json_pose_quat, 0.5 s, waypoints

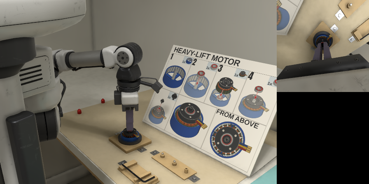R 541 -36 921, 0 0 -100, -75 -66 0, 7. Base. Camera -76 -526 1332, 75 56 -36, 59 -80 0
{"arm": {"position": [0.541, -0.036, 0.921], "rotation": [0.001, 0.911, -0.412, 0.002], "gripper": 0.007}, "base": [0.000, 0.000, 0.000]}

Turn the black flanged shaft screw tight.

{"arm": {"position": [0.542, -0.035, 0.921], "rotation": [0.001, 0.918, -0.396, 0.002], "gripper": 0.022}}
